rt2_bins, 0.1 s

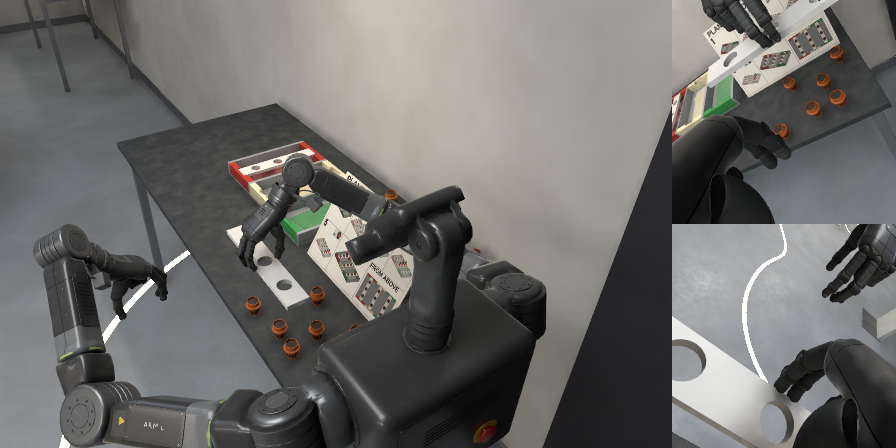R 511 20 334, 0 0 -100, 0 100 0, 49, tips 15 15 125, 23 79 126, 6 79 125, -10 43 56, -22 42 51. L 521 300 333, 0 -1 -100, -20 98 0, 72, tips 15 -3 124, 24 -90 126, 6 -90 125, -10 -40 66, -21 -39 60. Base. Camera -412 426 1157, 68 -44 -59, -54 -84 1

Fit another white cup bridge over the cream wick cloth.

0 129 126 128 129 128 128 166 128 128 128 128 128 128 128 128 128 128 128 128 128 128 128 129 126 128 129 128 128 65 128 128 128 128 128 128 128 128 128 128 128 128 128 128 128 128 129 127
